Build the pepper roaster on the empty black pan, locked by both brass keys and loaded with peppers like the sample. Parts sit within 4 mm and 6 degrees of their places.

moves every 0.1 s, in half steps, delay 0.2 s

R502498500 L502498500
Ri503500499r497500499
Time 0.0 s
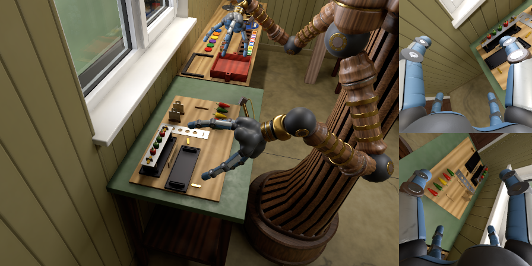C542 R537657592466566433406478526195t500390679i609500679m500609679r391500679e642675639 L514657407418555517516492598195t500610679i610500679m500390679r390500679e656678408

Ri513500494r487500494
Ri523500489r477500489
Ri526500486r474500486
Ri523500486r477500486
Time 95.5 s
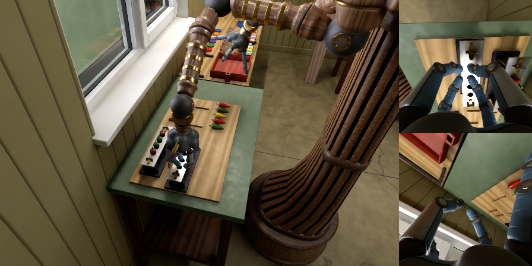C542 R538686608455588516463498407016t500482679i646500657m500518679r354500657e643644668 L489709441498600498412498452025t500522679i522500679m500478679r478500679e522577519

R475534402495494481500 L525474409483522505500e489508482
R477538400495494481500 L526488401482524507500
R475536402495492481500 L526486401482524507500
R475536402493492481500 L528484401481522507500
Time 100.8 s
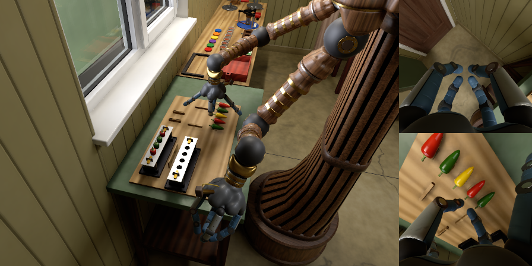C542 R522723540500600501477500403016t500482679i646500657m500518679r354500657e589655620 L509691352460582459410472533025t500522679i522500679m500478679r478500679e566686466

Le538518472
Le538516472
Le535514474
Le531510477
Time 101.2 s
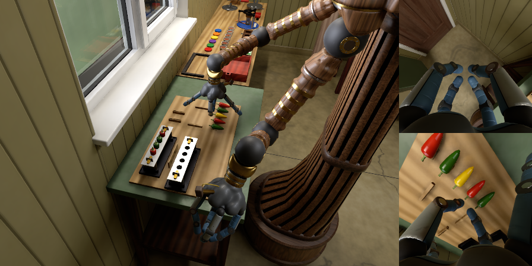C542 R522723540500600501477500403016t500482679i646500657m500518679r354500657e589655620 L509691352460582459410472533025t500522679i522500679m500478679r478500679e575691460

Le526508478
Le526508478
Le524508480
Le522506482
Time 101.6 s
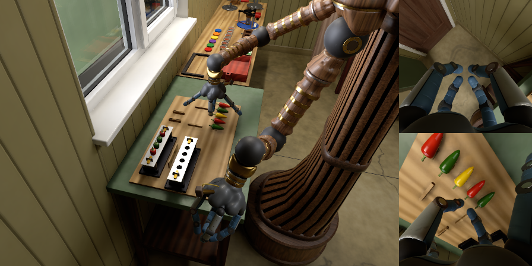C542 R522723540500600501477501403016t500482679i646500657m500518679r354500657e589655620 L509691352459582459410472533025t500522679i522500679m500478679r478500679e582693454

Le519504483
Le517504485
hold
hold
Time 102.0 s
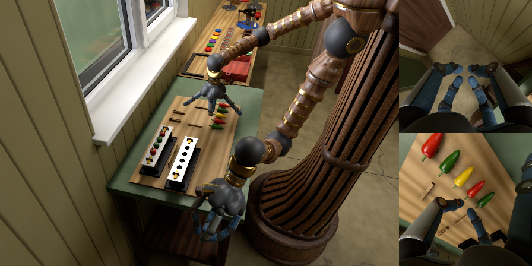C542 R522723540500600501477501403016t500482679i646500657m500518679r354500657e589655620 L509692352459582459410472533025t500522679i522500679m500478679r478500679e586694451

hold
hold
R504516501498500500500
R504532501
R506538501
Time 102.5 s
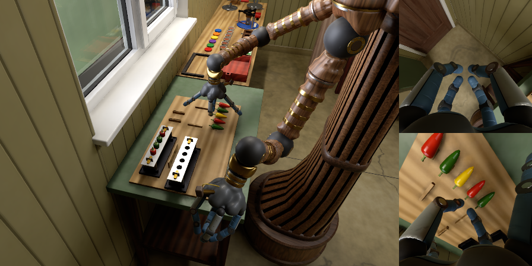C542 R522725540500600500477500403016t500482679i646500657m500518679r354500657e589655620 L509691352459582459410471533025t500522679i522500679m500478679r478500679e587694450

R504538501
R504536503
R502530500
R502516500
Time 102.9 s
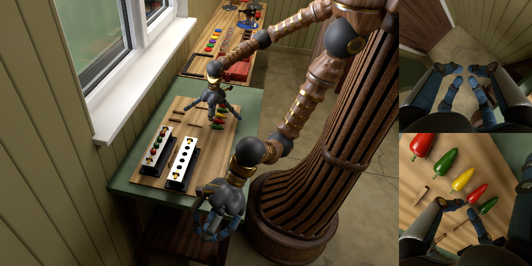C542 R522733540500600500477500403016t500482679i646500657m500518679r354500657e591659618 L509691352459582459410471533025t500522679i522500679m500478679r478500679e587694450

R504504501
hold
hold
R502498502t500504500m500497500
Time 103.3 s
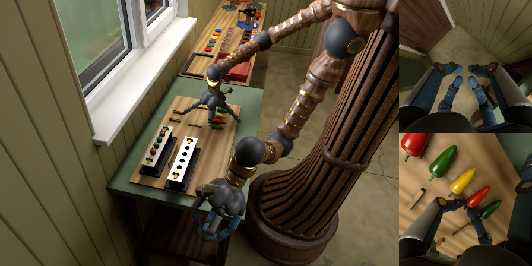C542 R522736540500600500477500403016t500482679i646500657m500518679r354500657e592660618 L509691352459582459410471533025t500522679i522500679m500478679r478500679e587694450

Rt500506500m500495500
Rm500495500
Rt500506500m500494500
Rt500506500m500494500
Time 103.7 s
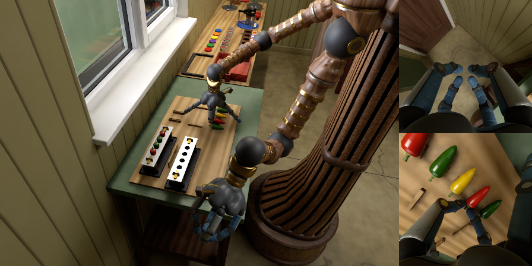C542 R522736540500600500477500403007t500487679i646500657m500514679r354500657e592660618 L509691352459582459410471533025t500522679i522500679m500478679r478500679e587694450

Rt500506499m500494499
Rt500502498i499500501m500497498r501500501
Ri498500502r502500502
hold
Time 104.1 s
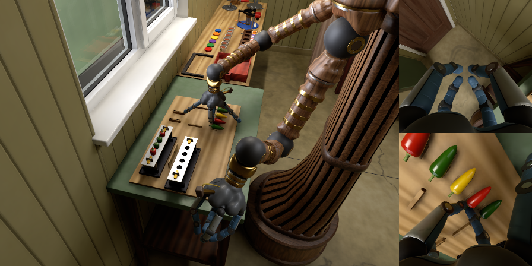C542 R522736540500600500477500403002t500491680i646500657m500512681r354500657e592660618 L509691352459582459410471533025t500522679i522500679m500478679r478500679e587694450

Rt500501499
hold
R502496500500500502500
R504486501502500511500
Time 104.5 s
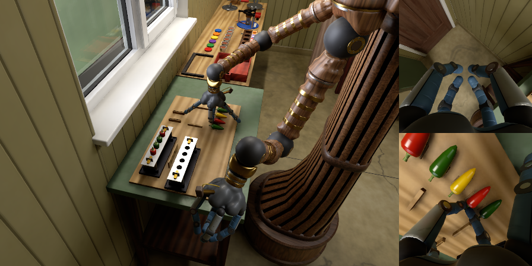C542 R522736540500600500477500403003t500490679i644500659m500512679r356500659e592660618 L509691352459582459410471533025t500522679i522500679m500478679r478500679e587694450

R506474501505500519500e507494518
R506464501507500528500
R506458499508500534500
R509456497508500534500
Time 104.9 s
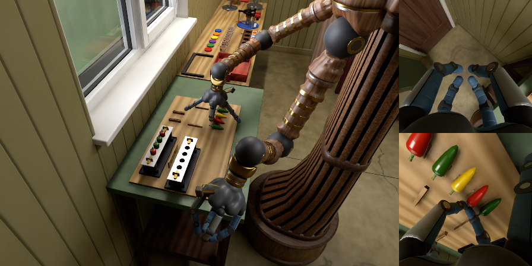C542 R522731540486599503477500403003t500490679i644500659m500512679r356500659e594659622 L509691352459582459410471533025t500522679i522500679m500478679r478500679e587694450

R506456499508500534500
R504458501510500534500
R505456497510498534500
R501448482508494534500
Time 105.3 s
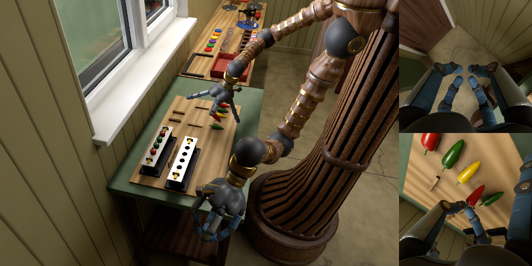C542 R522721540461591509477500403003t500490679i644500659m500512679r356500659e597659626 L509691352459582459410471533025t500522679i522500679m500478679r478500679e587694450

R494440464506490532500e477482494
R482444442504486523500e458478474
R473452422501484514500e449480454
R467462411501484506500e446480441
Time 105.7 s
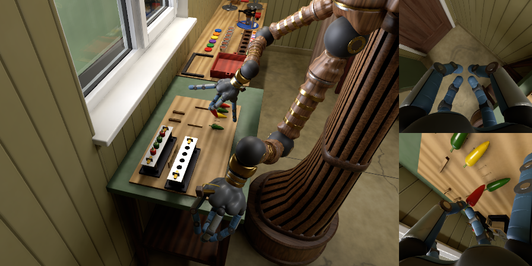C542 R519709532440580510484500401003t500490679i644500659m500512679r356500659e593656624 L509691352459582459410471533025t500522679i522500679m500478679r478500679e587694450

R468468407500484502500e447480435
R468470409500484502500e451478434
R468468409500486502500e453476433
R470472409498486500500e456474429
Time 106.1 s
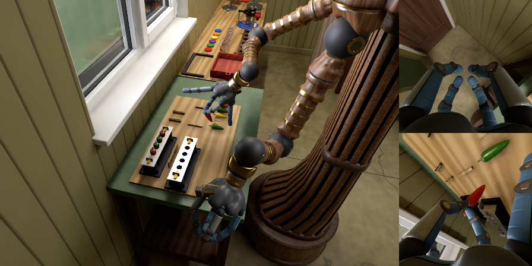C542 R511701511437578503496501400003t500490679i644500659m500512679r356500659e581651610 L509692352459582459410471533025t500522679i522500679m500478679r478500679e587694450

R468476407498486500500e460474430
R466476406500488502500e463472424
R468480407500490502500e468472421
R466484406498490502500e472474418
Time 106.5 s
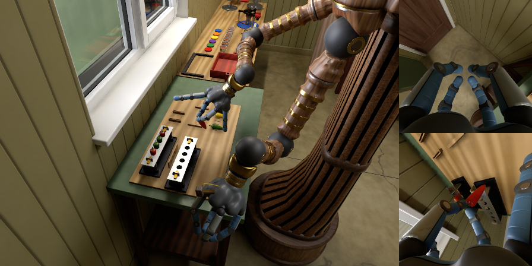C542 R503696490438578497505501400003t500490679i644500659m500512679r356500659e571645593 L509691352459582459410471533025t500522679i522500679m500478679r478500679e587694451

R466488405498492500500e477474413
R466492406e481474405
R466496405498498502500e487474402
R466498405498498502500e494474397
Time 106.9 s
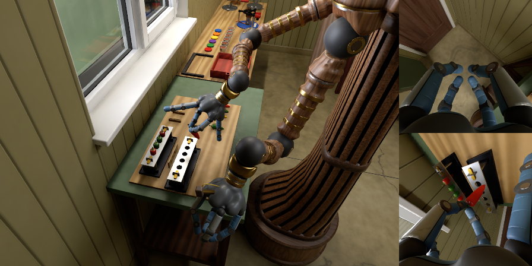C542 R495693468438578494510501401003t500490679i644500659m500512679r356500659e566639573 L509691352459582459410471533025t500522679i522500679m500478679r478500679e587694451

R468500407e500472396
R472506420
R477508437
R488522465
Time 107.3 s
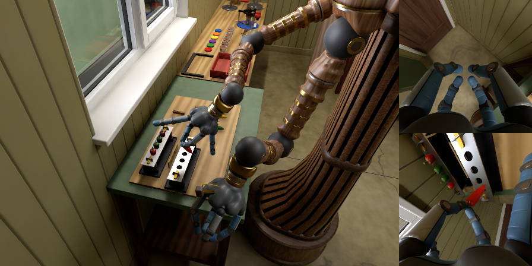C542 R487694447438578494511501401003t500490679i644500659m500512679r356500659e565633550 L509692352459582459410471533025t500522679i522500679m500478679r478500679e587694451

R496530489
R499522504
hold
hold
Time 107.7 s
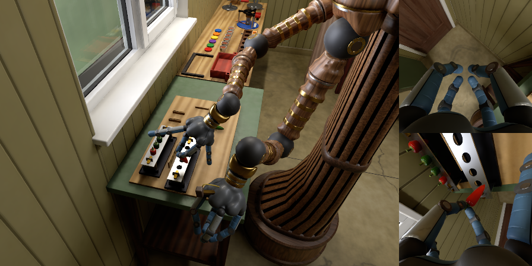C542 R485699442438578493511500401003t500490679i644500659m500512679r356500659e567634544 L509691352459582459410471533025t500522679i522500679m500478679r478500679e587694451

hold
R488506498
R470512497
R464514496
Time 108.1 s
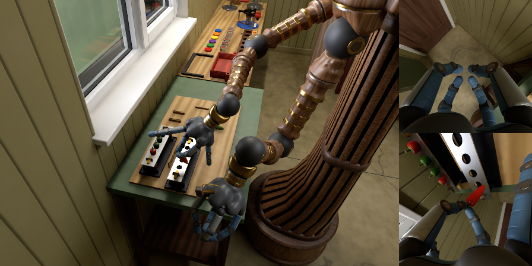C542 R484700442438578493511500401003t500490679i644500659m500512679r356500659e568634543 L509691352459582459410471533025t500522679i522500679m500478679r478500679e587694451

R466514498
R480516498
R492520501
R508524503
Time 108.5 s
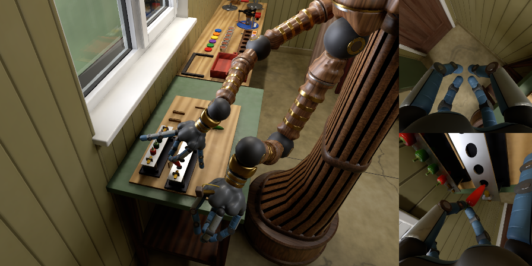C542 R476704441438578493511500401003t500490679i644500659m500512679r356500659e569632537 L509692352459582459410471533025t500522679i522500679m500478679r478500679e587694451

R519522506
R529512507
R535502506e497506516
R535500506
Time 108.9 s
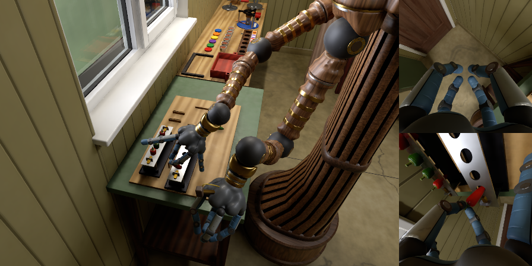C542 R479709441438578493511500401003t500490679i644500659m500512679r356500659e570636538 L509691352459582459410471533025t500522679i522500679m500478679r478500679e587694451

R531504506
R522514504
R510520502i499500501m500498499r501500501
R504514503t500501500i499500500m500499500r501500500
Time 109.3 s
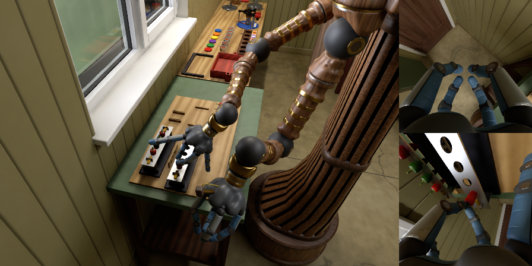C542 R485711442438578493511500401003t500490679i644500659m500512679r356500659e570638542 L509691352459582459410471533025t500522679i522500679m500478679r478500679e587694451

Rt500499500i501500500m500501500r499500500
Rt500498500i501500499m500502500r499500499
Rt500497500m500502500
R502498500t500497500m500503500
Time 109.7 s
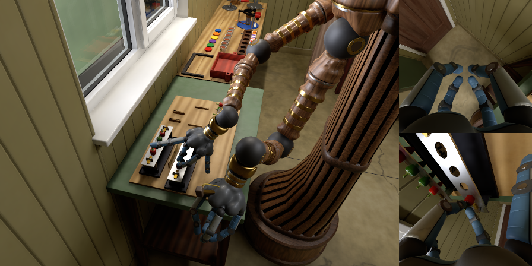C542 R485713442438578493511500401004t500489679i643500660m500513680r357500660e571639542 L509691352459582459410471533025t500522679i522500679m500478679r478500679e587694451

Rt500495500m500504500r499500499
Ri501500499r499500499
Rr499500499
Ri501500499m500501500r499500499
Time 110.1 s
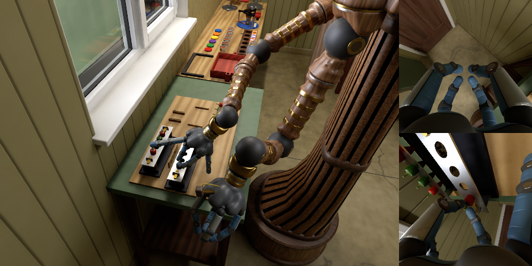C542 R485713442438578493511500401013t500484679i644500659m500516679r355500659e571639541 L509691352459582459410471533025t500522679i522500679m500478679r478500679e587694451

Ri501500499r499500499
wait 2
R512474502
R523452506
R531436518500502498500
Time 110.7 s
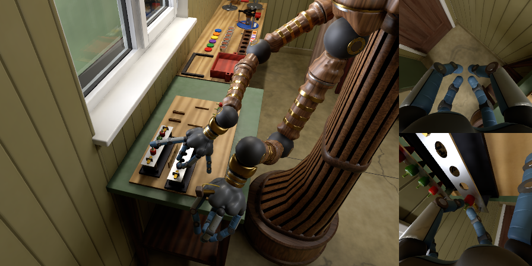C542 R486711442438578493511500401015t500483679i646500658m500517679r354500658e570638542 L509692352459582459410471533025t500522679i522500679m500478679r478500679e587694451

R537436531501504494500
R538460560500506488500e486498554
R537492586500510480500e491508570
R533510597498512477500e497518573
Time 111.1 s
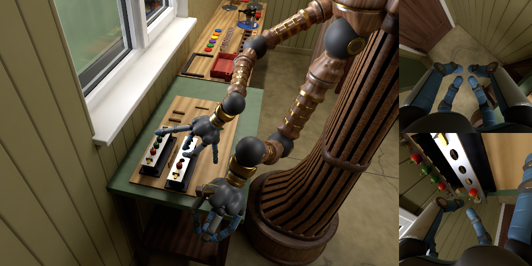C542 R493699449441580494509499400015t500483679i646500658m500517679r354500658e567637553 L509691352459582459410471533025t500522679i522500679m500478679r478500679e587694451

R531514597498510477500
R531518597500510476500
R533518597500512476500
R533516597500512476500
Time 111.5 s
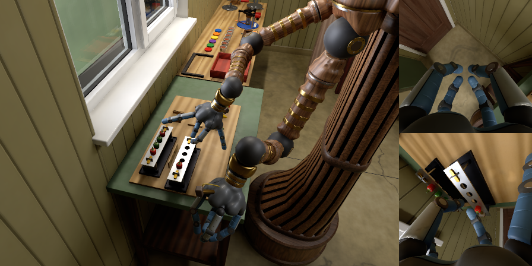C542 R500702471455589497501497400015t500483679i646500658m500517679r354500658e568643571 L509691352459582459410471533025t500522679i522500679m500478679r478500679e587694451

R531516599500512476500e515518564
R531518599500512476500e515514562
R531518599500512476500e520518560
R533518597500512476500e524520559
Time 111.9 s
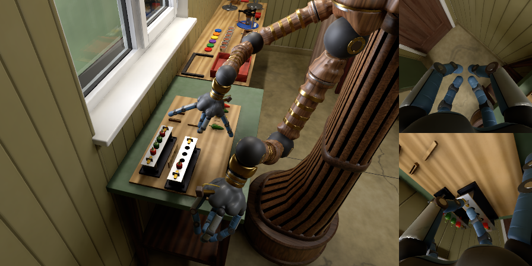C542 R507706492470596499491496400015t500483679i646500658m500517679r354500658e572648587 L509691352459582459410471533025t500522679i522500679m500478679r478500679e587694450

R533518597500512476500
R531518599500512476500
R531522597500510476500
R529532585500508480500
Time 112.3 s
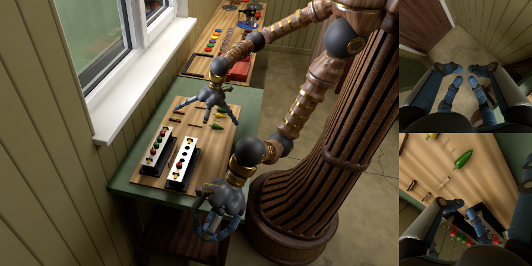C542 R514710513487599500482498402015t500483679i646500658m500517679r354500658e579653601 L509691352459582459410471533025t500522679i522500679m500478679r478500679e587694450

R524544569499508484500
R515550539502506490500e516512513
R508548514
R502528500502500498500
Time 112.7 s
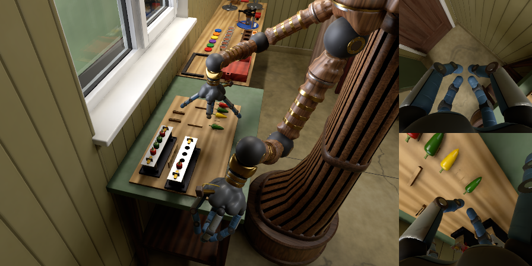C542 R519719528499600500477499403015t500483679i646500658m500517679r354500658e586658608 L509691352459582459410471533025t500522679i522500679m500478679r478500679e587694450

hold
hold
hold
R504498503
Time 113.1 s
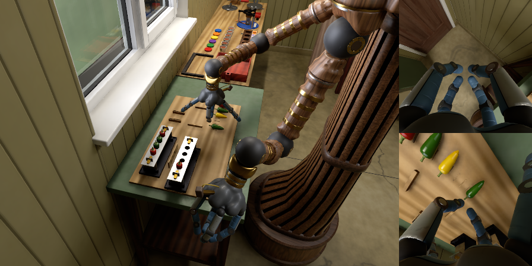C542 R519723527500600501477501403015t500483679i646500658m500517679r354500658e586659607 L509692352459582459410471533025t500522679i522500679m500478679r478500679e587694450

hold
R502508502
R502524502498500500500
R504536501
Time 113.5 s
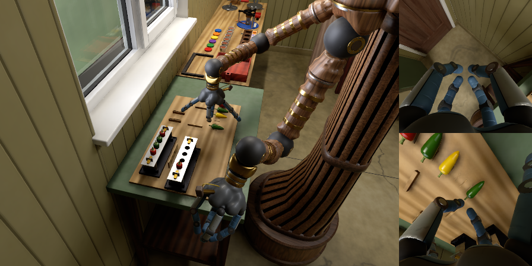C542 R519724528500600501477501403015t500483679i646500658m500517679r354500658e586659607 L509691352459582459410471533025t500522679i522500679m500478679r478500679e587694450

R504540501
R504538501
R504534503
R502524502
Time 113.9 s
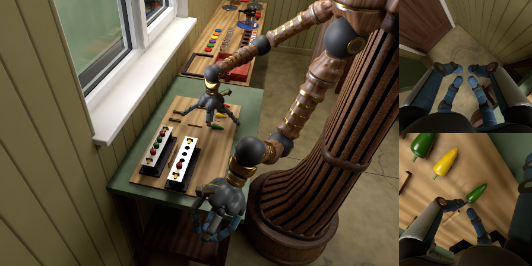C542 R519733528500600500477500403015t500483679i646500658m500517679r354500658e588662606 L509691352459582459410471533025t500522679i522500679m500478679r478500679e587694450

hold
hold
Rt500504500m500496500
R504498501t500506500m500494500
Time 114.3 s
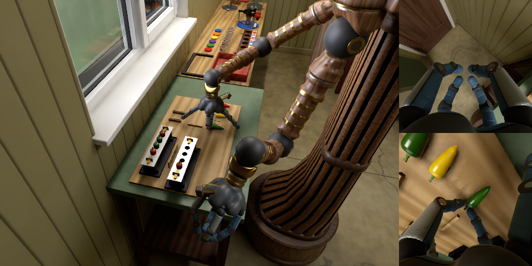C542 R519736528500600500477500403015t500483679i646500658m500517679r354500658e589663606 L509691352459582459410471533025t500522679i522500679m500478679r478500679e587694450

hold
Rt500506499m500493499
Rt500506499m500493499
Rt500502499m500497498
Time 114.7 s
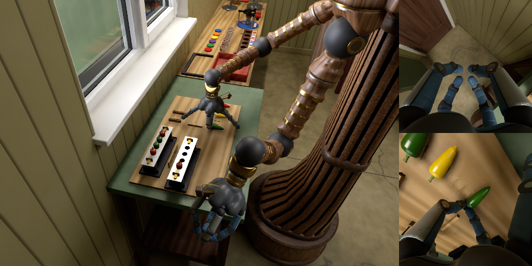C542 R519736528500600500477500403004t500489679i646500658m500512680r354500658e589663606 L509691352459582459410471533025t500522679i522500679m500478679r478500679e587694450

Ri498500502r502500502
Ri497500503r503500503
hold
hold
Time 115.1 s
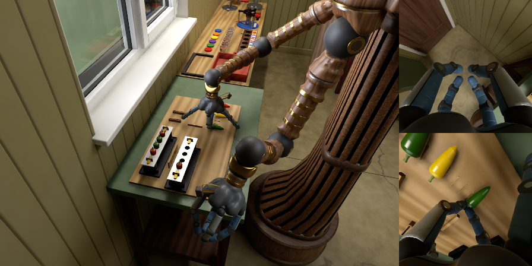C542 R519736528500600500477500403003t500489679i645500659m500511679r355500659e589663606 L509691352459582459410471533025t500522679i522500679m500478679r478500679e587694450

R504486501502500511500
R504472501504500521500
R506462499507500530500e512500524
R506456501508500534500
